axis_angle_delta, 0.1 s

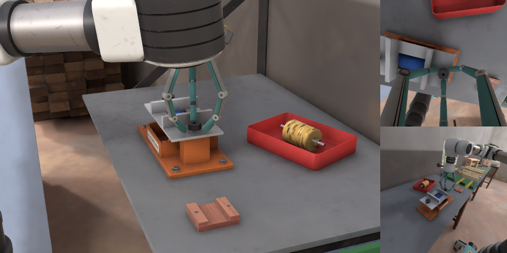R 484 -46 893, 0 0 -100, -16 -99 0, 36, tips 0 -24 200, 21 12 199, -22 12 199. Camera 270 -1012 1297, 19 90 -38, 98 -21 -2

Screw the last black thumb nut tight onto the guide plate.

position: 0.0 0.0 0.0; rotation: 0.14 0.10 -0.99 0.5; gripper: 3.1; thumb: 0.0 0.5 0.0; index: -0.4 -0.2 0.0; middle: 0.4 -0.2 0.0
